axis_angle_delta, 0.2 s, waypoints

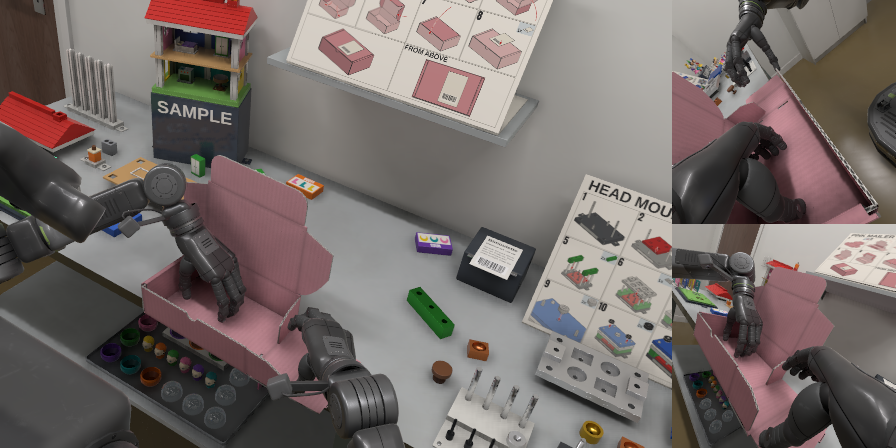R 468 -121 65, 22 48 -85, 74 48 47, 85, tips 15 -3 124, 21 96 125, 4 97 125, -13 98 121, -27 98 106. L 517 94 17, -3 -1 -100, 4 100 -1, 70, tips 15 -4 124, 21 -89 125, 4 -89 125, -12 -90 122, -27 -90 109. Base. Camera -128 -418 793, 75 33 -58, 48 -87 13

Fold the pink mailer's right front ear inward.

right position: -2.3 1.5 0.8; rotation: 0.57 -0.82 0.04 10.5; gripper: 8.5; thumb: 0.0 0.1 0.0; index: 0.0 0.0 0.0; middle: 0.1 0.0 0.0; ring: 0.0 0.0 0.0; little: 0.0 0.0 0.0
left position: -0.1 0.0 -0.6; rotation: 0.87 0.49 0.07 1.0; gripper: 7.4; thumb: 0.0 0.1 0.0; index: 0.0 0.0 0.0; middle: -0.1 -0.6 0.1; ring: 0.0 0.0 0.0; little: 0.0 -0.2 0.0
